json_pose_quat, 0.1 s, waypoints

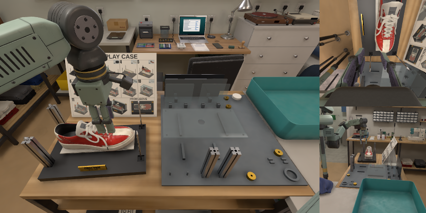R 562 -52 221, 1 0 -100, 90 -44 1, 44. Base. Head -29 41. Camera 230 -40 536, 66 -36 -66, -48 -88 0
{"arm": {"position": [0.562, -0.052, 0.221], "rotation": [0.004, 0.849, 0.529, 0.006], "gripper": 0.044}, "base": [0.000, 0.000, 0.000], "head": [-0.499, 0.722]}

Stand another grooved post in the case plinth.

{"arm": {"position": [0.501, -0.163, 0.221], "rotation": [0.007, 0.841, 0.541, 0.007]}, "base": [0.000, 0.000, 0.001], "head": [-0.488, 0.721]}
